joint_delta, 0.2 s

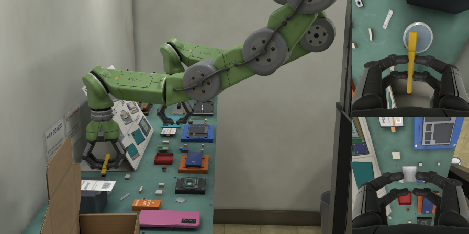R joints 15 -32 83 49 138 123 -57, 439 -292 86, -1 0 -100, -100 0 1, 21, tips 18 -20 131, 18 17 130, -18 12 128, -18 -12 128. L joints -16 35 15 42 38 -113 -118, 610 39 52, -1 0 -100, 99 14 -1, 6, tips 18 12 129, 18 -9 128, -18 -10 128, -18 11 128. Torso joints 763. Base. Camera 286 1303 564, 9 -96 -27, -100 -9 -2

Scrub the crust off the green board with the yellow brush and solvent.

R500500500500500500500485t500504498i500494497m500500500r500500500 L506530460479473553407494t500488492i500520488m500520487r500479487 B500500500
